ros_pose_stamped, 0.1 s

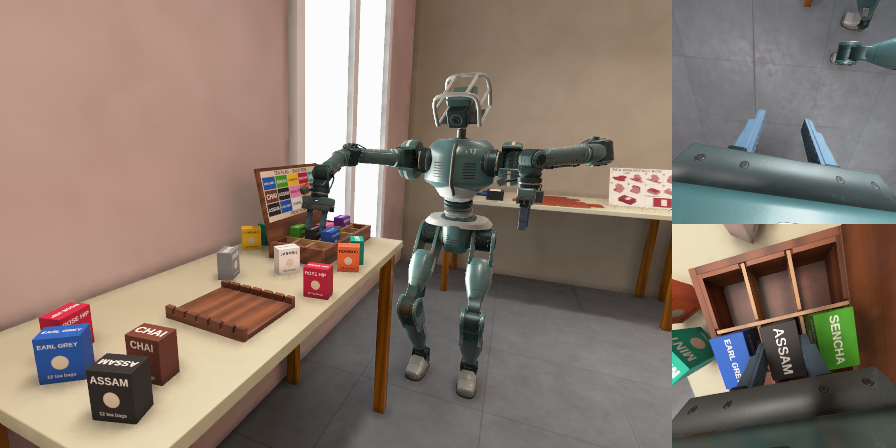R 654 -363 86, 26 1 -97, 6 -100 1, 43. L 450 297 152, 1 -1 -100, -100 8 -1, 51. Base. Camera 1764 329 405, -86 -47 -22, -48 88 2
right_pose: {position: {x: 0.6537, y: -0.3629, z: 0.0864}, orientation: {x: -0.991, y: -0.030, z: -0.129, w: 0.000}}
right_gripper: {position: 0.0428}
left_pose: {position: {x: 0.4495, y: 0.2968, z: 0.1518}, orientation: {x: 0.677, y: -0.736, z: 0.007, w: 0.000}}
left_gripper: {position: 0.0509}
base: {forward: 0.0000, left: 0.0000, turn_left: 0.000}

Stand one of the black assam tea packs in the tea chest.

right_pose: {position: {x: 0.6537, y: -0.3629, z: 0.0844}, orientation: {x: -0.991, y: -0.030, z: -0.129, w: 0.000}}
right_gripper: {position: 0.0508}
left_pose: {position: {x: 0.4493, y: 0.2968, z: 0.1518}, orientation: {x: 0.677, y: -0.736, z: 0.007, w: 0.000}}
